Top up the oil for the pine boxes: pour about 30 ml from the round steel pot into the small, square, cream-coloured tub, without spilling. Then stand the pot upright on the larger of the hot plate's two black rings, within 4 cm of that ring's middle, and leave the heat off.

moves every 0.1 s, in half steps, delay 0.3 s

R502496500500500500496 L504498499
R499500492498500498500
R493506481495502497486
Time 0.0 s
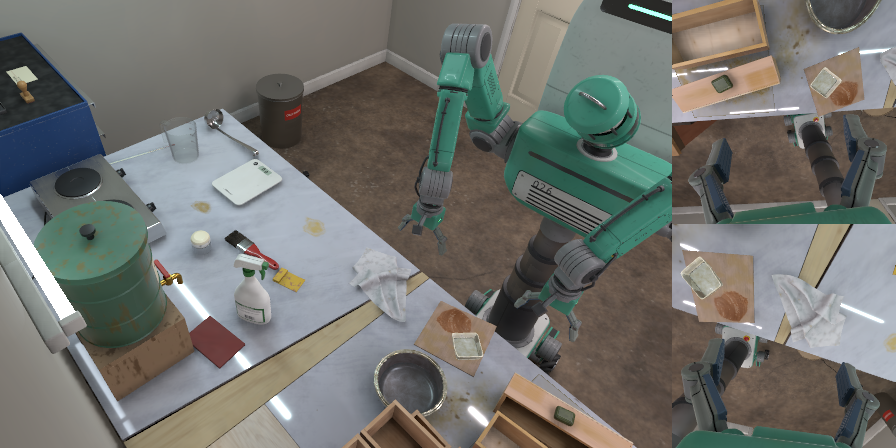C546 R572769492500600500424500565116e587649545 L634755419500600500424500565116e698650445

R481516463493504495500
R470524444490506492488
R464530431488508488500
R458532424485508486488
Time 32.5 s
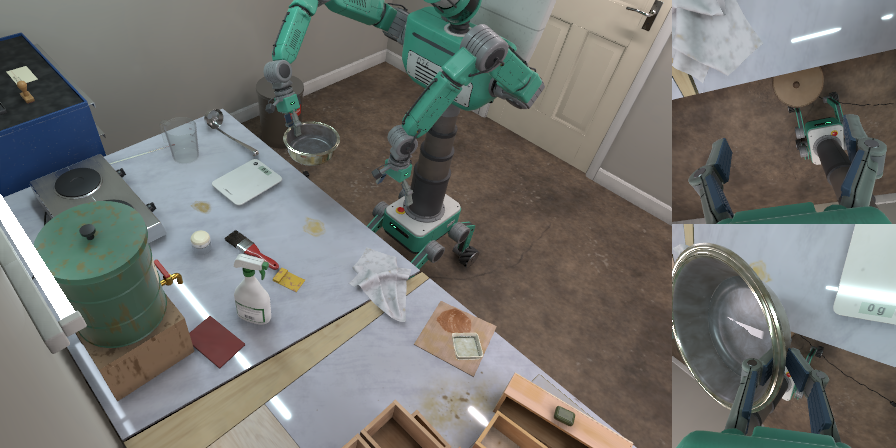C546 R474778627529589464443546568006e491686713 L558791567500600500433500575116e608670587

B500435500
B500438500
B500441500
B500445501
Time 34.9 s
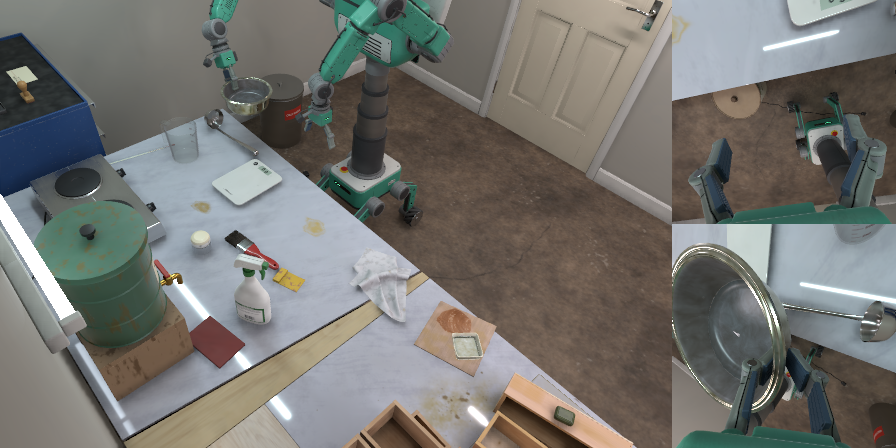C546 R411777689530589465441546567006e423686773 L496791632500600500432500573116e544670652

B557484534
R502494502 B561483536
B564483537
B565482537
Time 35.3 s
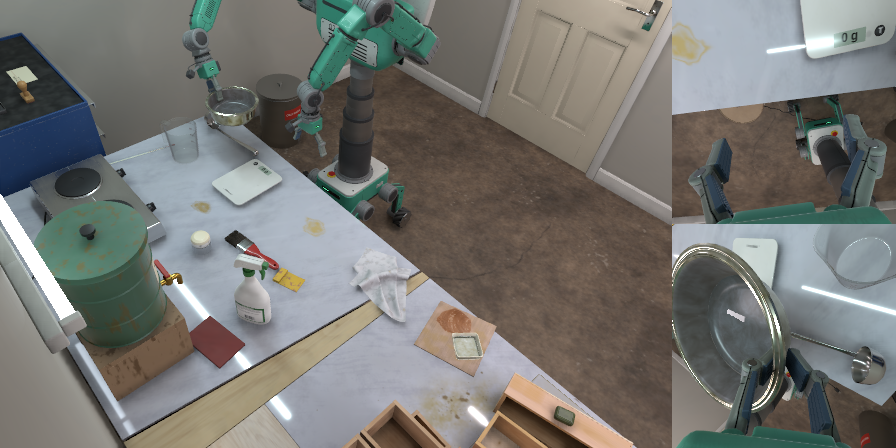C546 R399778671532589467437546563006e408686758 L488791620500600500427500568116e536670644

B563482537
B560483536
B557484533
B551486529
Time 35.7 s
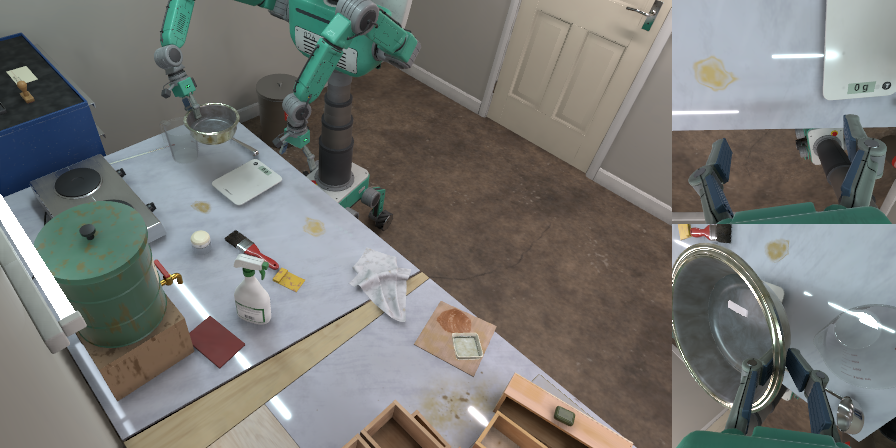C546 R383778640536589471431546555006e383686727 L478791599500600500420500559116e523670629

B543487525
B534490520
B525492515
B516495510
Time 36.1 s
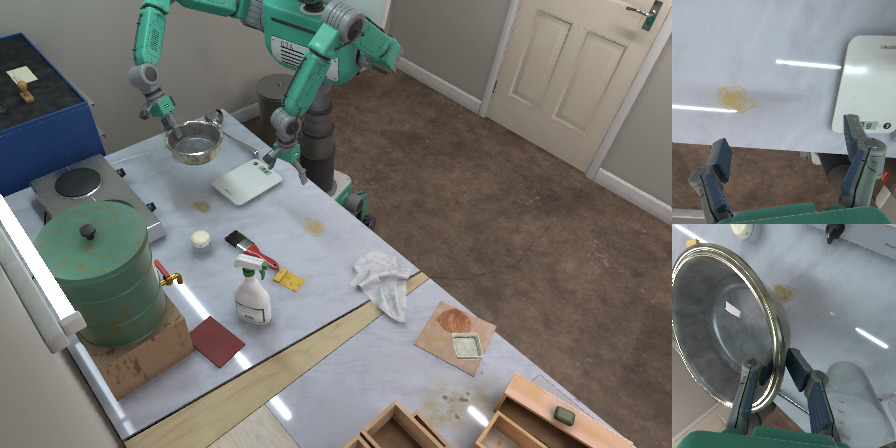C546 R373778611539589475425546548006e364686698 L471791580500600500414500551116e513670614

hold
hold
hold
hold
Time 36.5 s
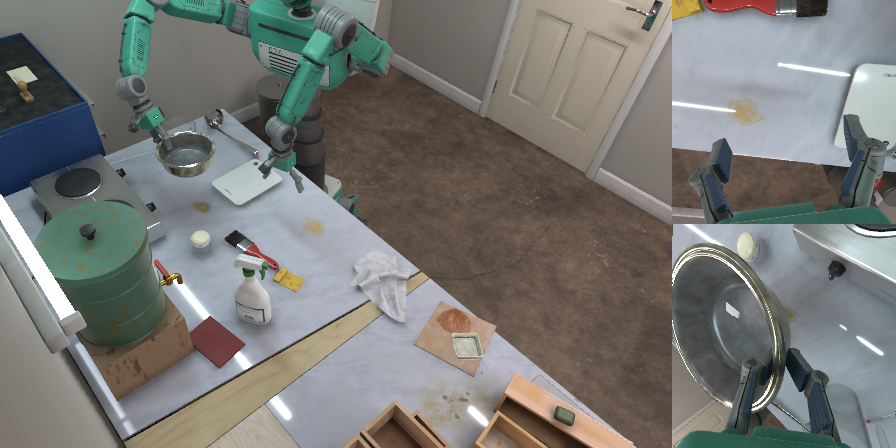C546 R369778597540589477423546544006e356686683 L469791570500600500412500547116e509670607

hold
hold
hold
hold
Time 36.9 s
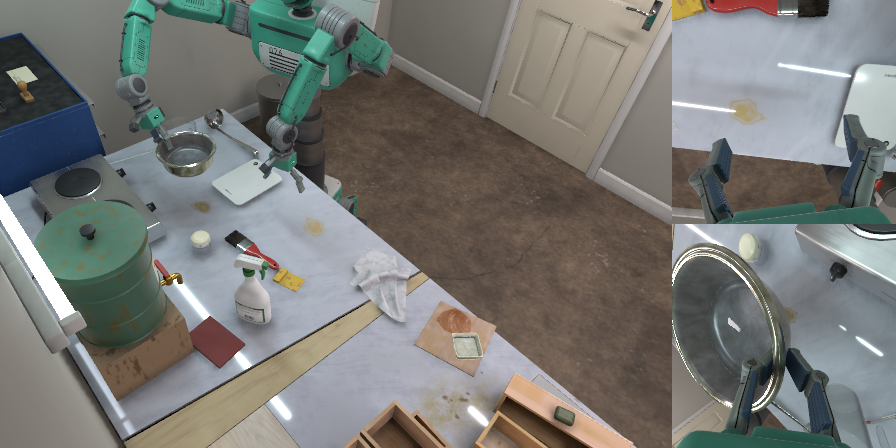C546 R370778597540589477423546544006e356686683 L470791570500600500412500547116e509670607

hold
R502494502
R498494498500504498500
R493494495500508498500
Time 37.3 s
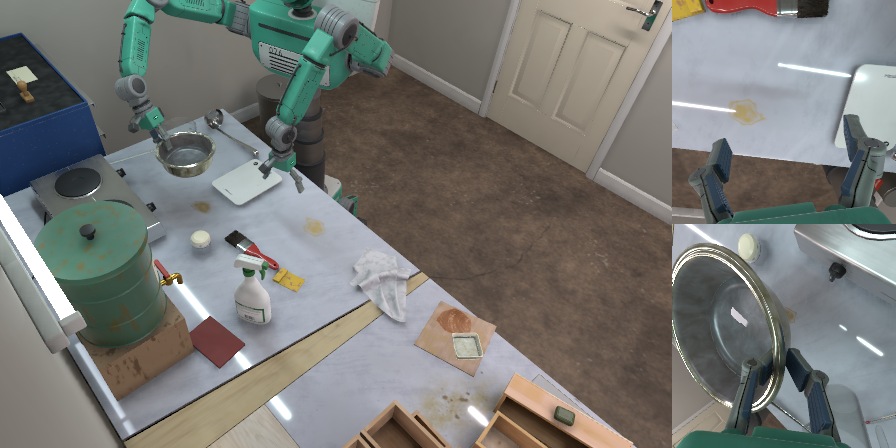C546 R369778597540589477423546544006e355686683 L469791571500600500412500547116e509670607

R488496490497514496500
R481498487497518496500
R475500482498522498500
R470500479498528498500
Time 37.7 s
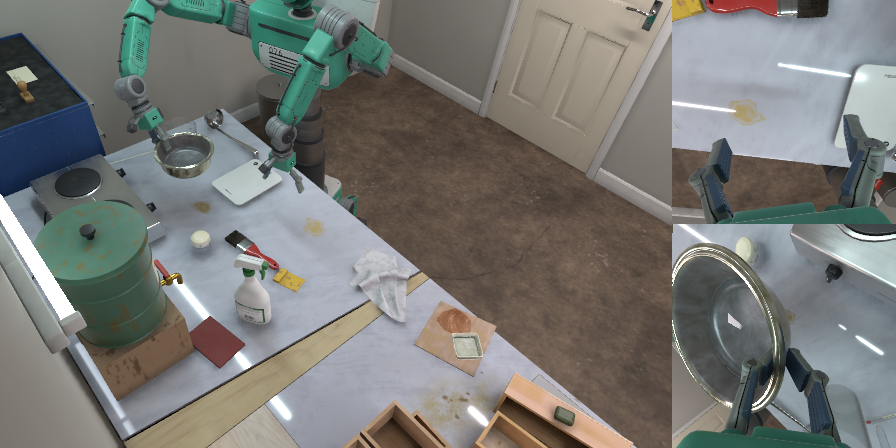C546 R368778596539589476425546548006e356686683 L469791570500600500412500547116e509670607

R468500477499530496500
R465498476499530496500
R465500476498530498500
R465500476498532498500
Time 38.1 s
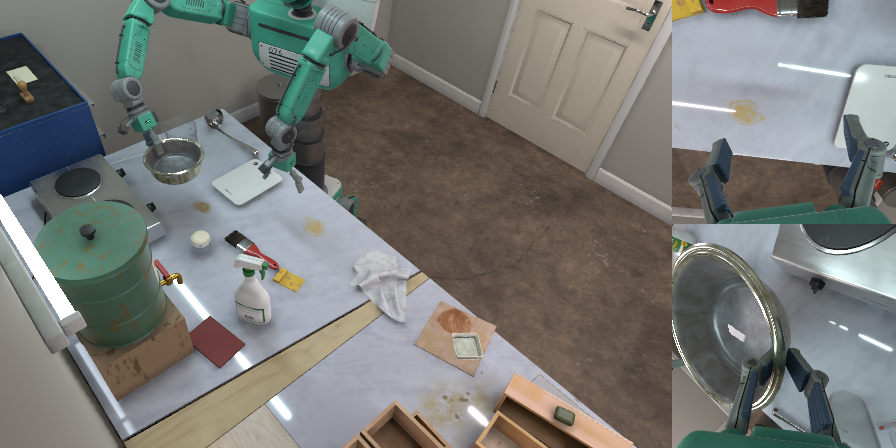C546 R362780592534589469434546559006e356687681 L469791570500600500412500547116e509670607

R465500476498532498500
R465500476498530498500
R463500476498530500500
R465500476496532501500
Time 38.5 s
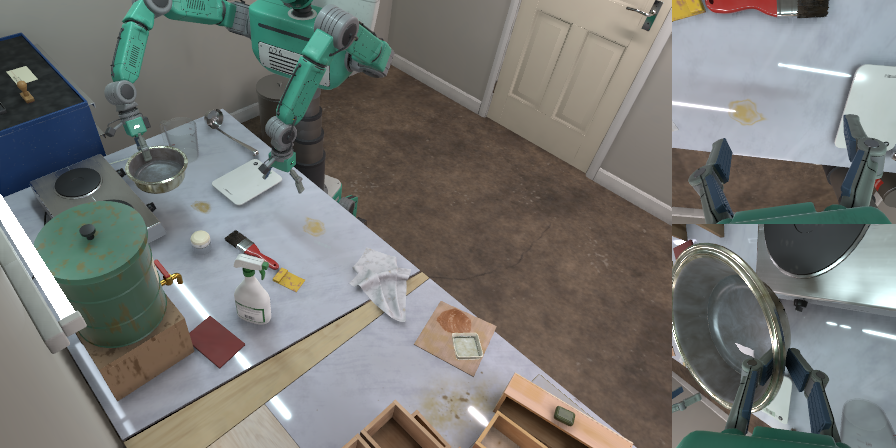C546 R354781586527589463450546573006e358689678 L469791570500600500412500547116e509670607

R465500476496532499500
R465500476498530498500
R463500476498530500500
R466502478496530501500
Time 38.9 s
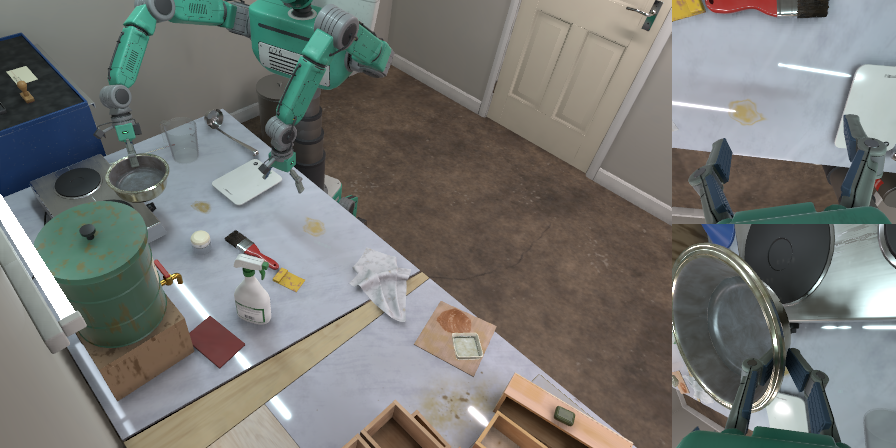C546 R345783580516589457469546584006e361691674 L469791570500600500412500547116e509670607

R466504478496528499500
R468510479496526499500
R470524481496520501500
R477536482496512501500
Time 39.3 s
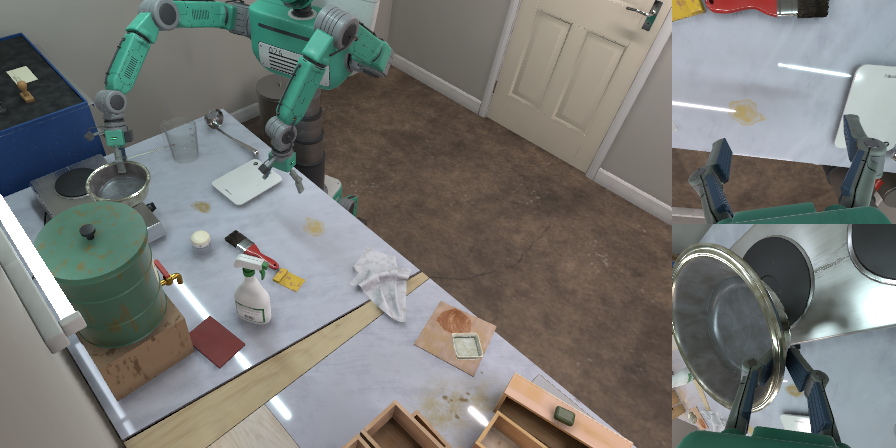C546 R336785574506589455490545589006e365696668 L469791570500600500412500547116e509670607

R482542489496506501500
R486536492
R493526495
R498516498
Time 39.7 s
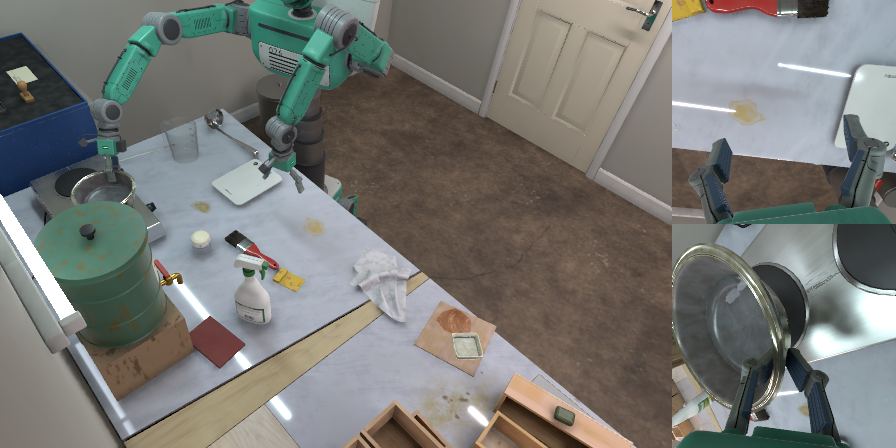C546 R329792569500589455504545589006e366707663 L469791570500600500412500547116e509670607

hold
R502494502
hold
R505492503496500503500
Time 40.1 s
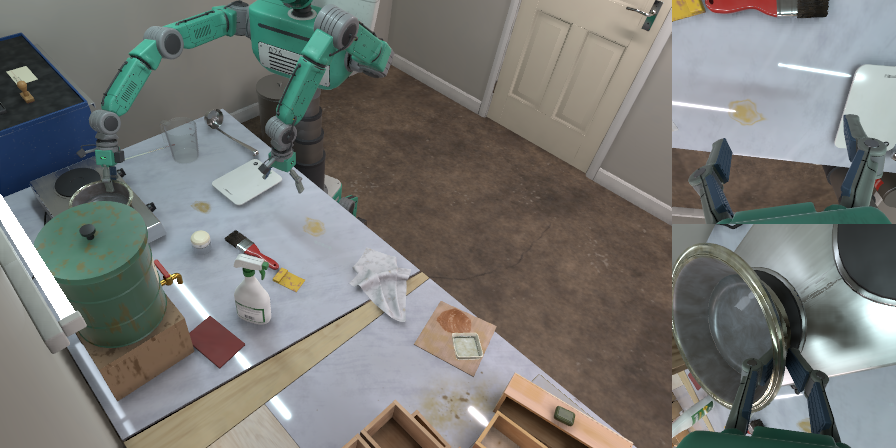C546 R327800567499589455505545589006e366716661 L469791570500600500412500547116e509670607

hold
hold
hold
hold
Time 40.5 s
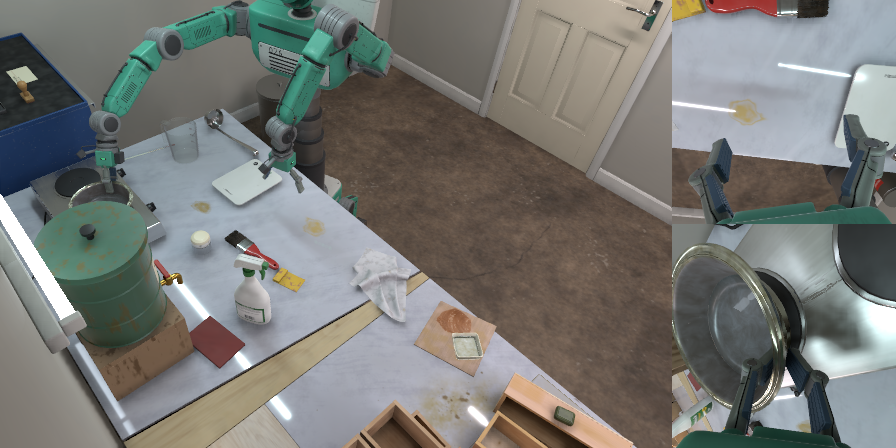C546 R326800567498589454505546589006e366716661 L469791570500600500412500547116e509670607

R505494503
R504498501
R504502501
R503504504
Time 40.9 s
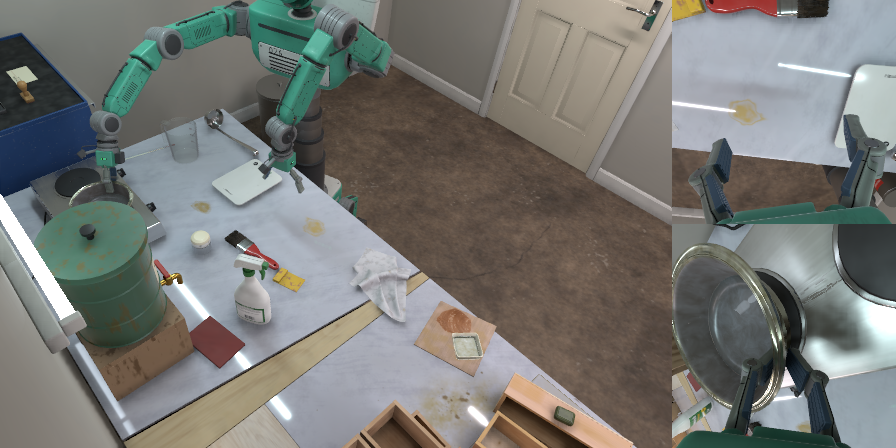C546 R327800567498589454505546589006e366716661 L469791570500600500412500547116e509670607

R503504504
R503502504
R505504503
R505508503
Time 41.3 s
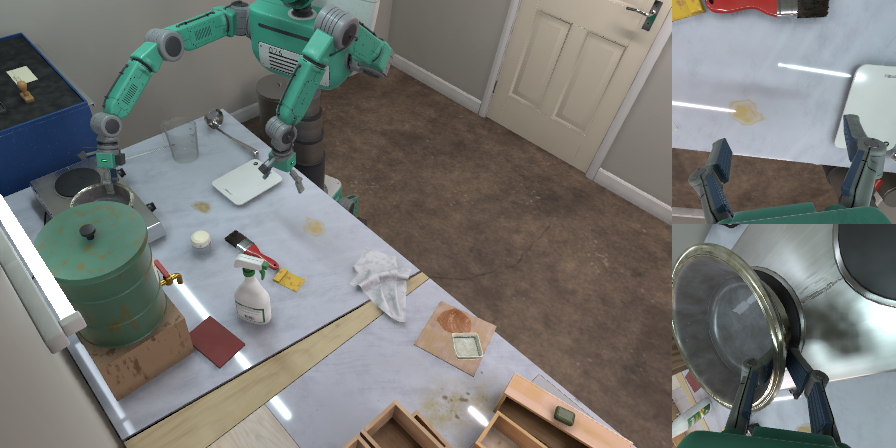C546 R326802567498589454504546589006e366718661 L469791570500600500412500547116e509670607

R505494503498500500500
hold
hold
hold
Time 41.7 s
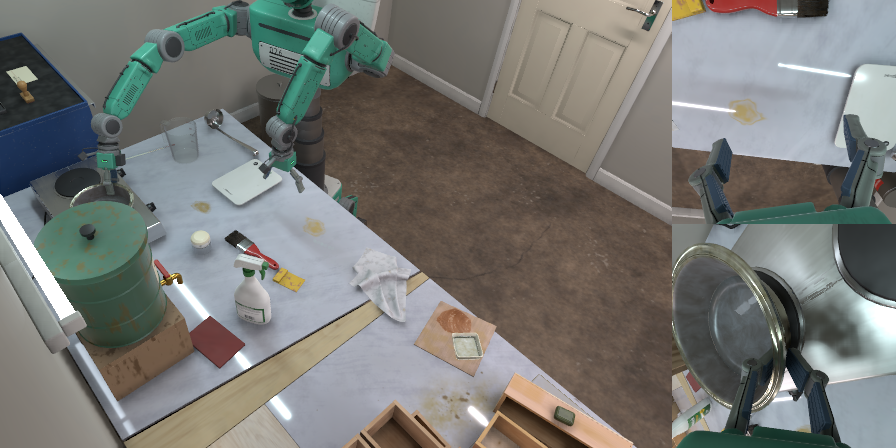C546 R326802567498588453504547588006e366718661 L469791571500600500412500547116e509670607

hold
hold
R504496501500500500539
hold
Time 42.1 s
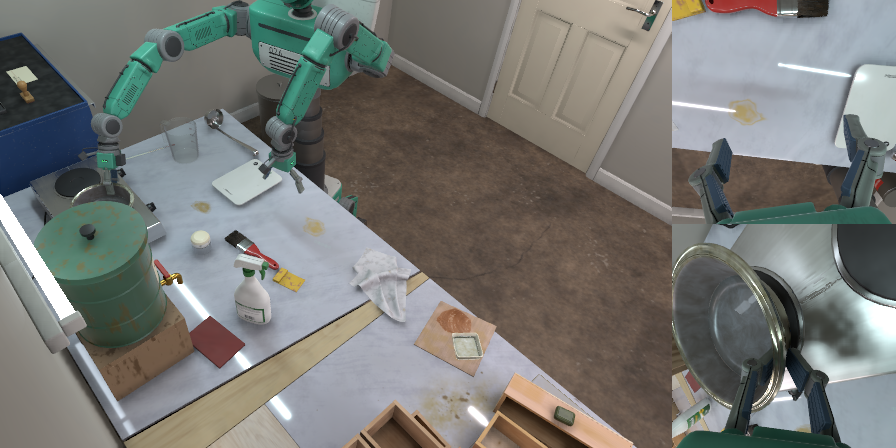C546 R327802567498589454504546588006e366718661 L469791570500600500412500547116e509670607

hold
hold
hold
hold
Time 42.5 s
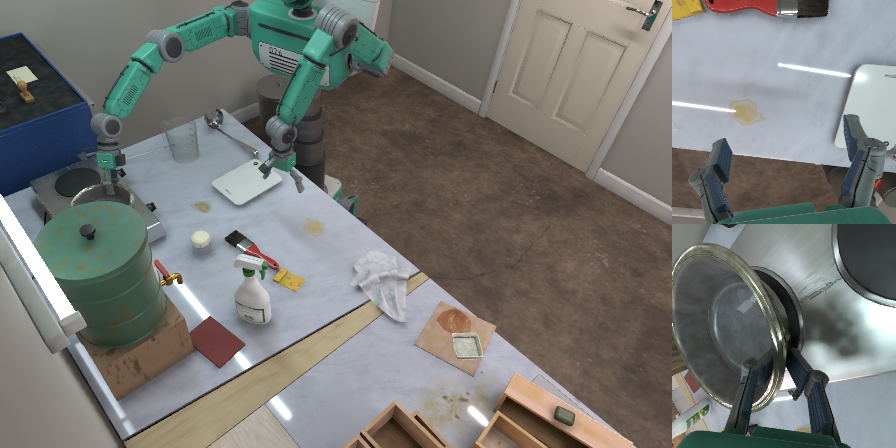C546 R327802567498589454505546589010e366719661 L469791571500600500412500547116e509670607

R503490506
R504478511
R503462520
R505446530
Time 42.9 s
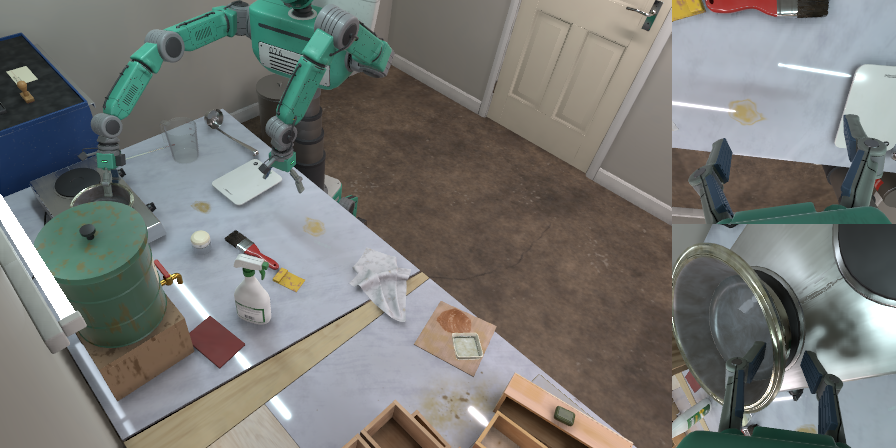C546 R327802567498589454504546589045e366719661 L469791570500600500412500547116e509670607

R504432536500500502523
R504424536
R506424533502500500540
R505426530502500500540
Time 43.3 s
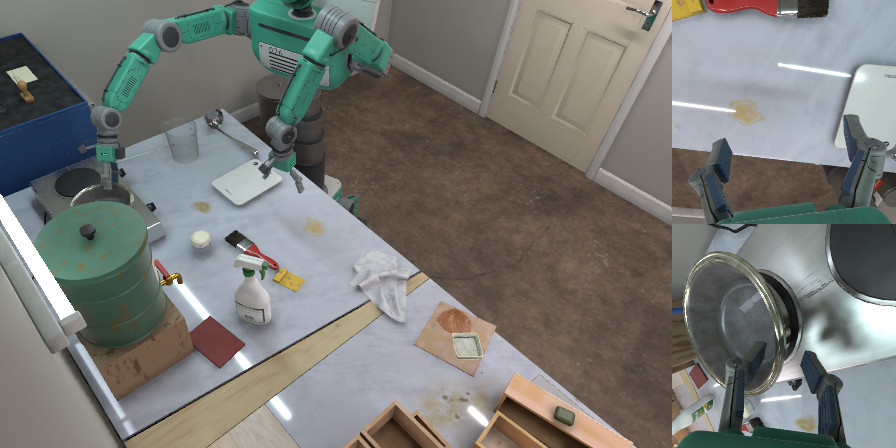C546 R327794572498588453504547588045e364703665 L469791570500600500412500547116e509670607

R502436524502500500540
R503452518502500500540
R504468511
hold
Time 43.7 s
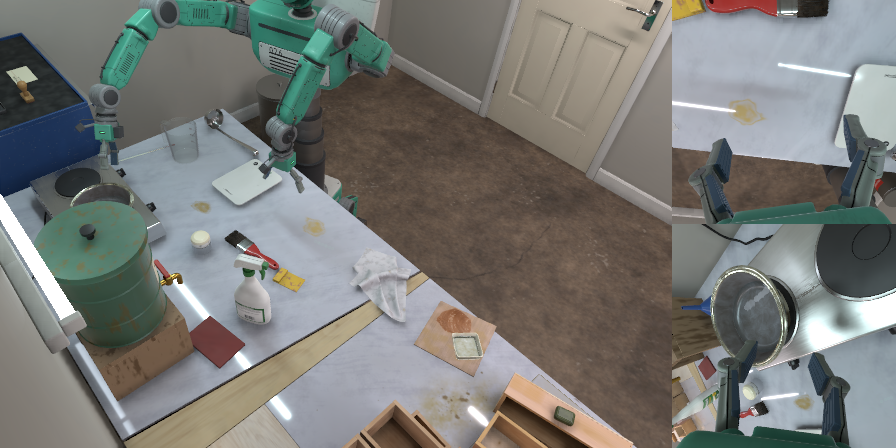C546 R327780578497589454504547588076e365692670 L469791570500600500412500547116e509670607

hold
hold
hold
hold
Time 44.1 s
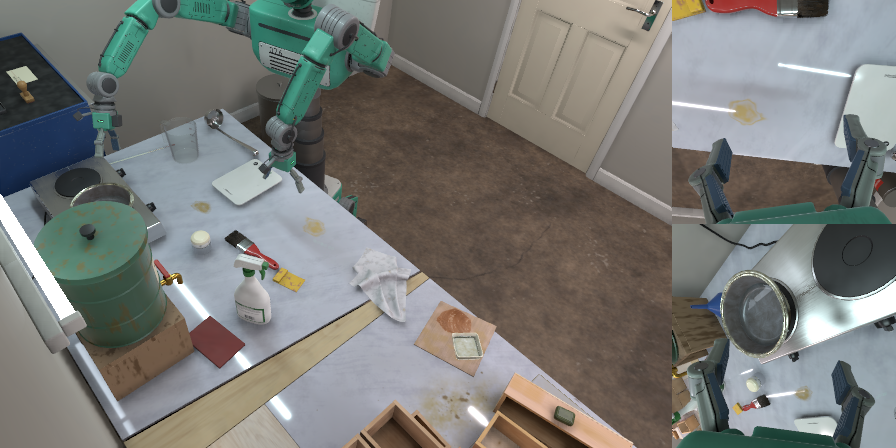C546 R327773580497589454504546589116e365686673 L469791570500600500412500547116e509670607

hold
hold
hold
hold
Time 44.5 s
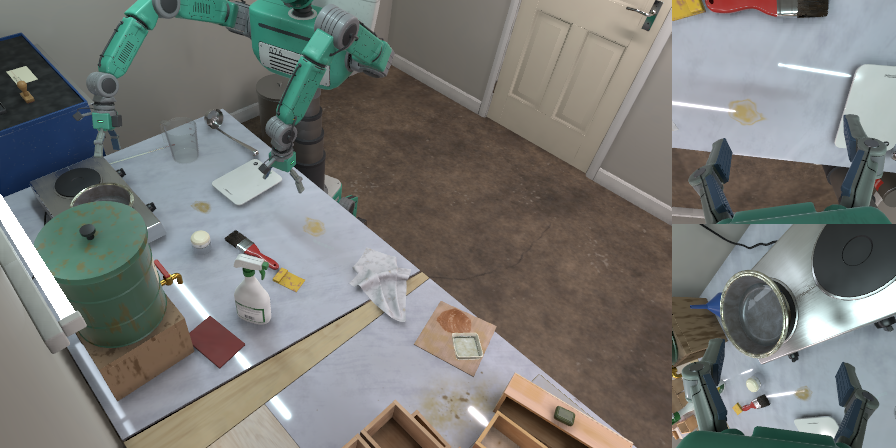C546 R327773580498589454504546589116e365686673 L469791571500600500412500547116e509670607

hold
hold
hold
hold
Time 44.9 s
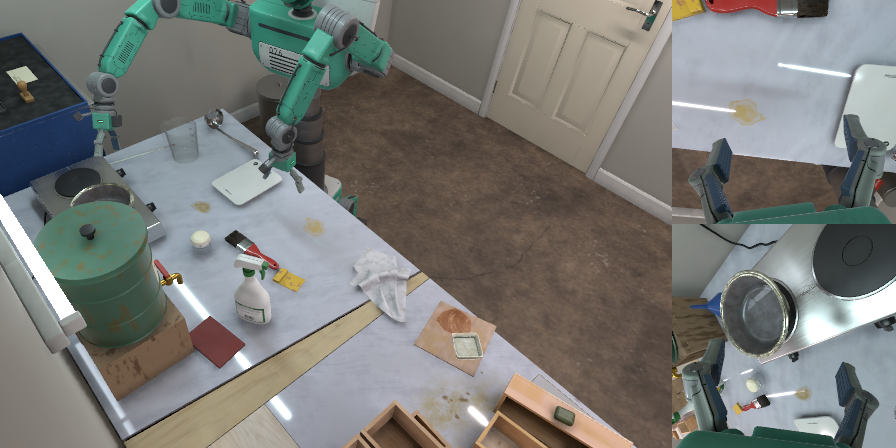C546 R327773580498589454504546589115e365686673 L469791570500600500412500547116e509670607

hold
hold
hold
hold
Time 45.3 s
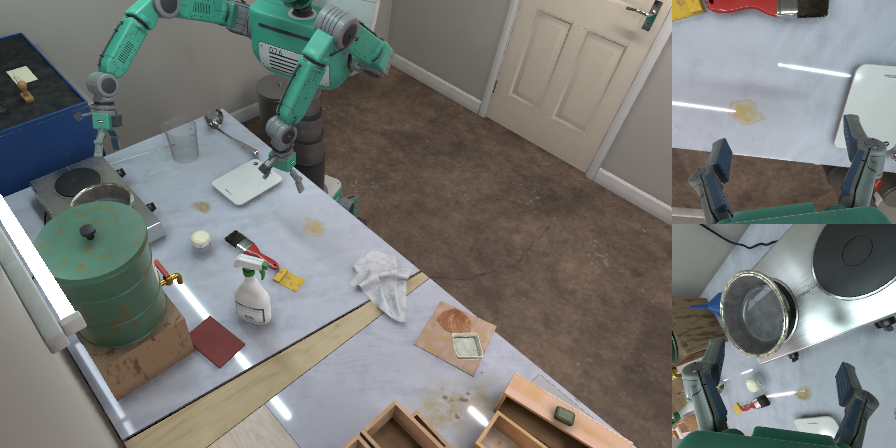C546 R327773580498589454504546589115e365686673 L469791570500600500412500547116e509670607

hold
hold
hold
hold
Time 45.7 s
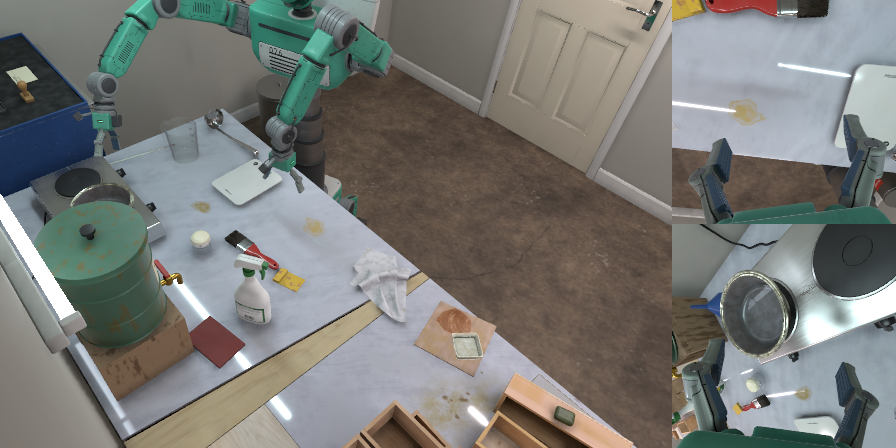C546 R327773580498589454504546589115e365686673 L469791570500600500412500547116e509670607

done
